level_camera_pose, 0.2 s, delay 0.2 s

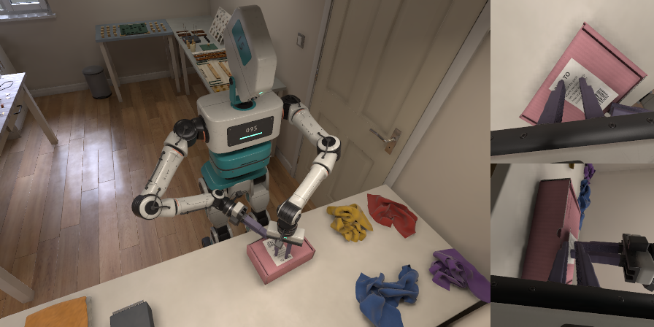R 106 961 583, 82 25 -52, 14 -96 -26, 14. L 164 971 505, 2 100 -3, -96 2 29, 28. Base. Camera 1054, 1 69 72, 100 -2 0
R527740396582525448514404474014 L541743376502600497404502529028 B500500500

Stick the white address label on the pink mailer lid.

R523739398581532450517407468014 L540739379502600497404503529028
